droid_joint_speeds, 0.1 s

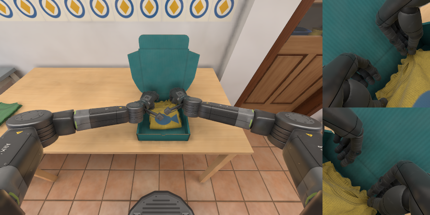R joints 69 33 -90 93 6 -45 76, 611 -64 54, 44 10 -89, 84 30 44, 0, tips 15 37 126, 23 51 126, 1 51 127, -12 47 122, -28 49 109. L joints 70 30 -95 95 0 -48 83, 593 37 48, 46 -12 -88, -82 32 -47, 34, tips 15 -22 125, 21 -71 125, 4 -71 125, -13 -72 122, -28 -74 109. Torso joints 284. Base. Head 0 46. Camera 97 0 572, 66 0 -75, 0 -100 0

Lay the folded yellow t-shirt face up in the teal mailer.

[-0.01, 0.01, 0.01, -0.01, -0.03, 0.05, 0.02, 1.00, 0.000, 0.000, 0.000, 0.000, 0.000, 0.000, 0.000, 0.000, 0.000, 0.000, 0.000, 0.000, 0.000, 0.000, 0.000, -0.01, -0.01, 0.00, -0.01, -0.01, 0.00, 0.00, 0.65, 0.000, 0.000, 0.000, 0.000, 0.000, 0.000, 0.000, 0.000, 0.000, 0.000, 0.000, 0.000, 0.000, 0.000, 0.000, 0.000, 0.000, 0.000, 0.00, 0.00, 0.00]
